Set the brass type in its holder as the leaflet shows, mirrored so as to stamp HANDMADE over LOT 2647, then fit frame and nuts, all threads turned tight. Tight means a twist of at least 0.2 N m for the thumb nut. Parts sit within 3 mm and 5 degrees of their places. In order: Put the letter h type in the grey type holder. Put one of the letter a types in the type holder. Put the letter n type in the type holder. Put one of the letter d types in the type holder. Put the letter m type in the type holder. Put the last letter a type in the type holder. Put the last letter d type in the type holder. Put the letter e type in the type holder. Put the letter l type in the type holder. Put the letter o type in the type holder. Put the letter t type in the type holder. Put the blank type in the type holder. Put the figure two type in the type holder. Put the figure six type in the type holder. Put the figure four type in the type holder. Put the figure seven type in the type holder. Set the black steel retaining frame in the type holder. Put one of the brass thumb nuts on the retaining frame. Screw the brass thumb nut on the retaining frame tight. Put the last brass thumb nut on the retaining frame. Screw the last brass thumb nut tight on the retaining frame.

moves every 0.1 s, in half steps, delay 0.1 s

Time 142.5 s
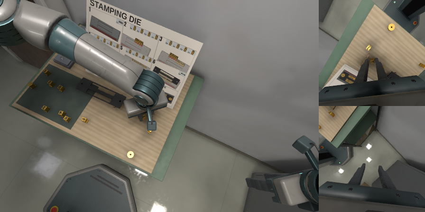C569 R586631241500600500598500518050e588574156 L502666297500600500406500467025e424574322

L493528499
L494530500
L497526500
L497518500
hold
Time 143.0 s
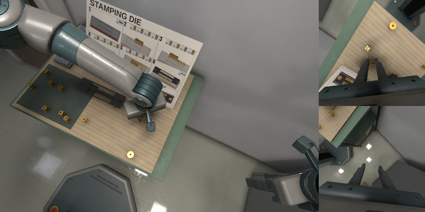C569 R586631241500600500598500518050e588574156 L501671297500600500406500466025e424577322

L496504499499500499475
hold
hold
hold
L499498499
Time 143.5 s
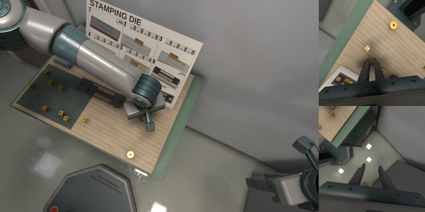C569 R586631241500600500598500518050e588574156 L501672297500600500406500466015e424578323

L499486499
L499472499
L499454499
L494444500500498500500
L481438512500488500500
L463442528500474503500e462458514
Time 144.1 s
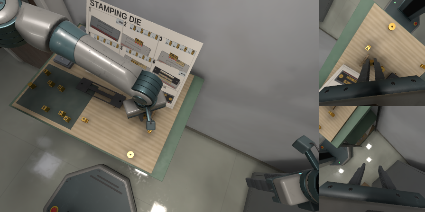C569 R586631241500600500598500518050e588574156 L501666297500600500406500465015e422574323

L431448553499452504500e433458525
L404454577497430503500e406462533
L380464593496414504500e380470538
L368474603496406504500
L362484606496404504500
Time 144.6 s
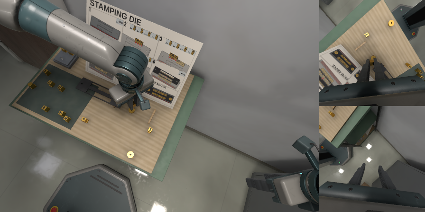C569 R586631241500600500598500518050e588574156 L488657308499600499423499436015e408567328

L362490609496402504500
L359494609496402504500e359498516
L358498611494400503500e359496508
L357500612496400502500
L357500612494400500500
